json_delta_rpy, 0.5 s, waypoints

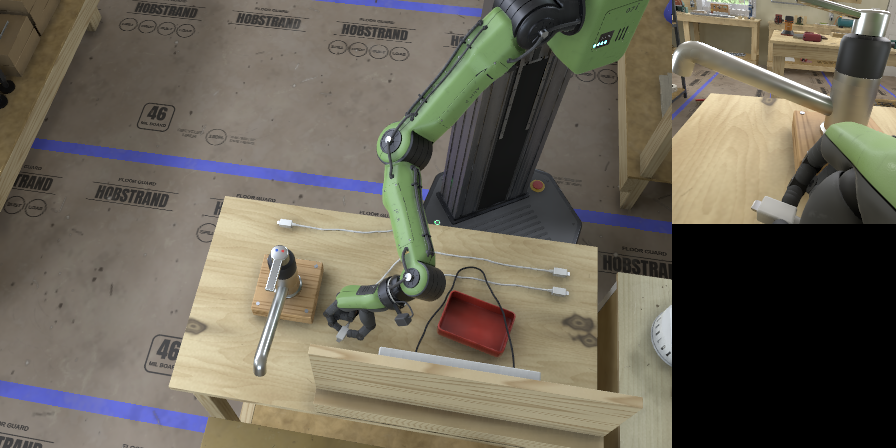R 384 -672 34, 26 -41 -87, -74 -67 9, 4, tips 19 33 107, 18 59 109, 7 45 62, -10 44 55. Base. Camera 858 -814 1393, -46 14 -88, 36 93 -4

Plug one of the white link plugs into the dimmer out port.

{"arm": {"position": {"x": -1.0, "y": 2.6, "z": 5.0}, "rotation": {"roll": -1.4, "pitch": 1.3, "yaw": 3.9}, "grip": 0.01, "thumb": {"thumb_x": -0.9, "thumb_y": 12.0, "thumb_z": -7.0}, "index": {"index_x": 2.1, "index_y": -13.0, "index_z": -8.0}, "middle": {"middle_x": 0.0, "middle_y": 0.5, "middle_z": -1.0}, "ring": {"ring_x": -0.5, "ring_y": -0.1, "ring_z": -0.1}}}
